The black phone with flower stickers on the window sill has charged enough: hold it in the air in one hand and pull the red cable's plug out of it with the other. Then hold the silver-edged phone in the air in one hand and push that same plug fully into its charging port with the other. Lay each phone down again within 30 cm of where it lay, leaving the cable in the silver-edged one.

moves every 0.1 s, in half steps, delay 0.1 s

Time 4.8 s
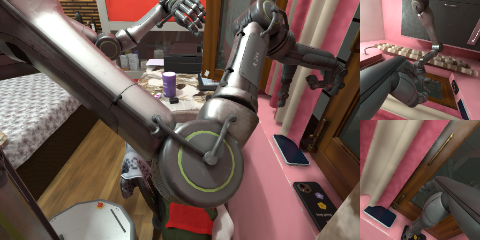C533 R582558370531595500595469500110t518492648i528620649m507620649r488548579l475546571e500550299 L514531446565555448524550583038t518472648i525416649m505417649r485416645l467413630e418551476

R515500511501516494500 L513468451504528471500
R508498508 L507478466503520479500
L502486481
hold
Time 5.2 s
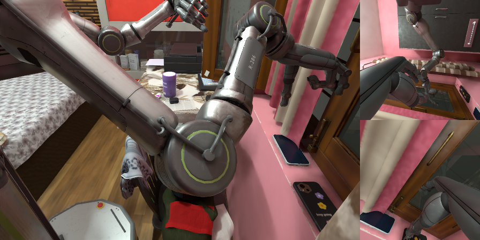C533 R585559371534594497594466493110t518492648i528620649m507620649r488548579l475546571e501554307 L517526439564546439543543579038t518472648i525416649m505417649r485416645l467413630e424544473

R497498501
hold
L496498498
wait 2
R496494500
R494492499 L492496499
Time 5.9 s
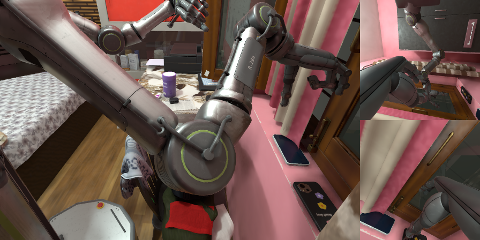C533 R585559371534594497594466492110t518492648i528620649m507620649r488548579l475546571e501555308 L517525438564546438545543578038t518472648i525416649m505417649r485416645l467413630e424544473

hold
hold
L494496499
hold
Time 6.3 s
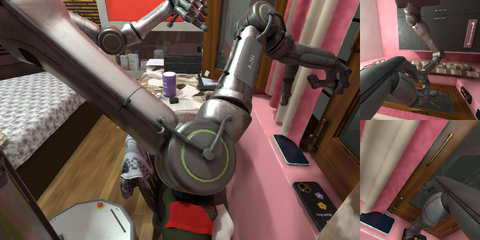C533 R585558371534594497594466492110t518492648i528620649m507620649r488548579l475546571e501554308 L516525438564546438545543579038t518472648i525416649m505417649r485416645l467413630e424544473

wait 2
R496500500 L496500500
R496506500e501512507 L496508500e505502504
R496518500e501526507 L496520500e505514504
R496532500e501540507 L496534500e505528504
R497546501e499550506 L496548500e503540503
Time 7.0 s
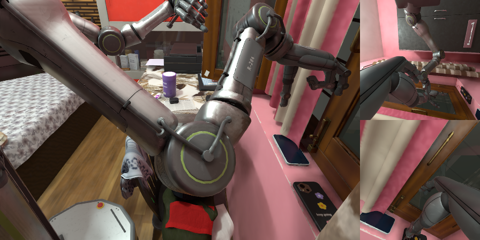C533 R585560371534594497594466492110t518492648i528620649m507620649r488548579l475546571e501556308 L516527438564546438545543578038t518472648i525416649m505417649r485416645l467413630e424545473

R497558501e495560506 L496560500e502548501
R498562499e495562506 L496562500e502550501
R496558498e498560505 L496558500e504550502
R496554498e499558506 L496554500e504548502
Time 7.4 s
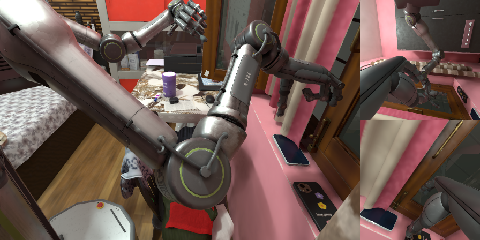C533 R585569371534594497594466492110t518492648i528620649m507620649r488548579l475546571e500564308 L516535438564546438545543578038t518472648i525416649m505417649r485416645l467413630e424553472

R496550500e502556505 L496550500e505546504
R496550500e501556507 L496552500e505546504
R497548501e502556505 L496550500e505546504
R497550501e501556507 L496552500e504548502
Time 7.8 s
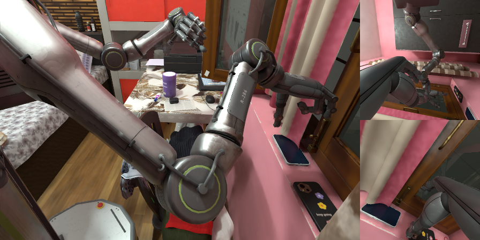C533 R585578371534594497594466492110t518492648i528620649m507620649r488548579l475546571e500573308 L516544438564546438545543578038t518472648i525416649m505417649r485416645l467413630e424562472

R497550501e502556505 L496552500e504546502
R496548500e502554505 L496550500e505546502
R496550498e502556505 L496550498e505546502
R496550498e502556505 L496552498e505548502
